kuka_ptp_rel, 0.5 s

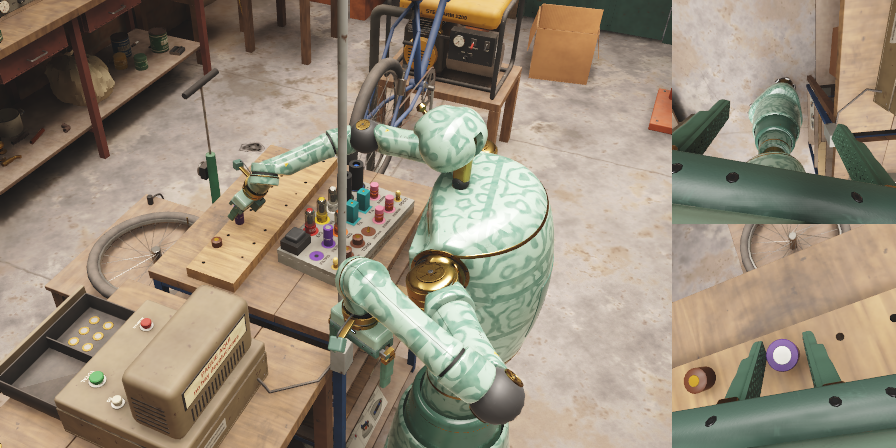R joints 93 18 -105 57 -134 68 48, 709 -183 73, 53 -13 -84, -25 -97 -1, 40. L joints 84 125 -37 131 -119 154 -163, 153 452 334, 0 -1 -100, 90 -43 0, 110. Torso joints 347. Base. Camera -83 1302 1390, 24 -73 -64, -95 -31 0

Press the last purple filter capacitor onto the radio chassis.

R: PTP_REL {A1 0.08, A2 0.03, A3 0.05, A4 -0.10, A5 0.15, A6 0.05, A7 -0.24}
R: GRIP(0.0)
